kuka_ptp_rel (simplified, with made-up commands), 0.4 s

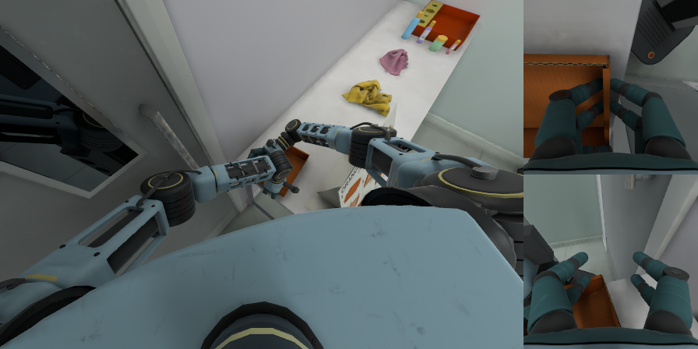R joints 45 29 -83 47 142 -74 -33, 413 -85 78, -31 87 -39, 94 33 -2, 59, tips 19 -38 131, 19 37 131, -19 38 131, -19 -39 130. L joints 51 -16 -103 56 59 -71 32, 321 -137 24, -2 2 -100, -64 77 3, 2, tips 18 4 127, 19 -13 128, -19 -14 128, -19 4 128. Torso joints 841. Base. Head -17 66. Camera 108 -19 718, 39 -12 -91, -30 -95 0

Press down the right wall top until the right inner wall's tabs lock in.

R: PTP_REL {A1 0.05, A2 -0.41, A3 0.11, A4 -0.81, A5 -0.02, A6 -0.40, A7 -0.15}
L: PTP_REL {A1 0.00, A2 -0.17, A3 0.07, A4 -0.36, A5 0.11, A6 0.00, A7 -0.23}
L: GRIP(0.0)
